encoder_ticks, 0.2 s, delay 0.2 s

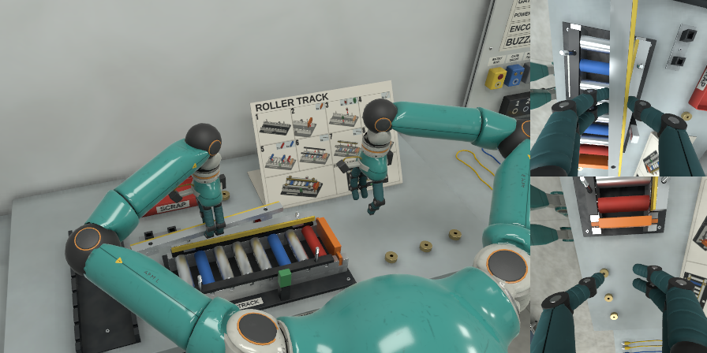R joints 122 70 -72 113 111 -96 71, 439 -155 173, 1 0 -100, 100 0 1, 39, tips 0 -29 145, 12 28 146, -12 27 146. L joints 109 71 -60 105 -78 102 67, 489 210 155, 2 1 -100, 99 12 2, 19, tips 0 18 145, 12 -18 146, -12 -18 146. Torso joints 405. Base. Camera -399 370 1003, 75 -25 -62, -31 -95 0
3440,2849,1230,3332,3310,959,2861,39,0,-29,145,12,28,146,-12,27,146,3286,2860,1361,3239,1161,3211,2812,19,0,18,145,12,-18,146,-12,-18,146,405,0,0,2048

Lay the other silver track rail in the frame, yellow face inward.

3437,2848,1228,3333,3308,961,2860,39,0,-29,145,12,27,146,-12,27,146,3318,2792,1378,3409,1220,3194,2991,4,0,-3,135,12,1,138,-12,0,139,406,0,0,2048
